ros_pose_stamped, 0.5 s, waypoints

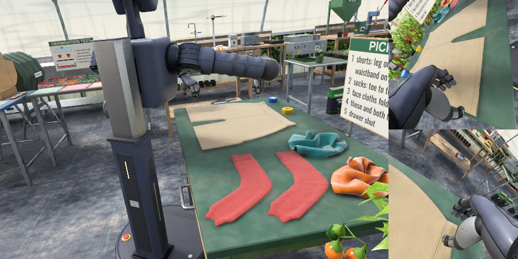R 618 -389 898, 0 0 -100, 92 40 0, 49, tips 15 15 125, 21 79 126, 4 79 125, -12 79 122, -27 80 109. L 515 5 898, 0 0 -100, 37 93 0, 50, tips 15 -13 124, 21 -78 125, 4 -79 125, -12 -79 122, -28 -81 109. Base. Camera -891 -662 1317, 84 39 -38, 39 -92 -9
right_pose: {position: {x: 0.6175, y: -0.3888, z: 0.8978}, orientation: {x: -0.546, y: -0.837, z: 0.001, w: 0.001}}
right_gripper: {position: 0.0487}
right_thumb: {thumb_x: 0.0153, thumb_y: 0.0154, thumb_z: 0.1247}
right_index: {index_x: 0.0209, index_y: 0.0790, index_z: 0.1257}
right_middle: {middle_x: 0.0042, middle_y: 0.0793, middle_z: 0.1254}
right_ring: {ring_x: -0.0123, ring_y: 0.0791, ring_z: 0.1218}
right_little: {little_x: -0.0271, little_y: 0.0804, little_z: 0.1091}
left_pose: {position: {x: 0.5149, y: 0.0050, z: 0.8984}, orientation: {x: -0.186, y: -0.983, z: 0.000, w: 0.002}}
left_gripper: {position: 0.0505}
left_thumb: {thumb_x: 0.0150, thumb_y: -0.0134, thumb_z: 0.1243}
left_index: {index_x: 0.0209, index_y: -0.0784, index_z: 0.1252}
left_middle: {middle_x: 0.0042, middle_y: -0.0794, middle_z: 0.1254}
left_ring: {ring_x: -0.0123, ring_y: -0.0794, ring_z: 0.1217}
left_little: {little_x: -0.0275, little_y: -0.0805, little_z: 0.1094}
base: {forward: 0.0000, left: 0.0000, turn_left: 0.000}

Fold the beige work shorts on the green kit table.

right_pose: {position: {x: 0.6195, y: -0.3901, z: 0.8540}, orientation: {x: -0.546, y: -0.837, z: 0.001, w: 0.000}}
right_gripper: {position: 0.0427}
right_thumb: {thumb_x: 0.0154, thumb_y: 0.0177, thumb_z: 0.1243}
right_index: {index_x: 0.0209, index_y: 0.0763, index_z: 0.1252}
right_middle: {middle_x: 0.0042, middle_y: 0.0759, middle_z: 0.1253}
right_ring: {ring_x: -0.0124, ring_y: 0.0773, ring_z: 0.1217}
right_little: {little_x: -0.0280, little_y: 0.0791, little_z: 0.1096}
left_pose: {position: {x: 0.5142, y: 0.0043, z: 0.8546}, orientation: {x: -0.186, y: -0.983, z: 0.000, w: 0.001}}
left_gripper: {position: 0.0410}
left_thumb: {thumb_x: 0.0151, thumb_y: -0.0183, thumb_z: 0.1242}
left_index: {index_x: 0.0209, index_y: -0.0755, index_z: 0.1251}
left_middle: {middle_x: 0.0042, middle_y: -0.0759, middle_z: 0.1249}
left_ring: {ring_x: -0.0123, ring_y: -0.0775, ring_z: 0.1217}
left_little: {little_x: -0.0276, little_y: -0.0791, little_z: 0.1094}
base: {forward: 0.0002, left: 0.0000, turn_left: 0.000}
